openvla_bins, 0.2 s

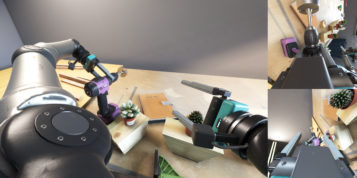R 132 28 324, -26 -27 93, -21 95 22, 80. L -124 -40 575, 71 69 13, 57 -46 -68, 51. Camera 478, 0 -86 -52

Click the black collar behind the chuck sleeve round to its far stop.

128 128 128 128 128 128 255 128 129 129 141 117 146 133
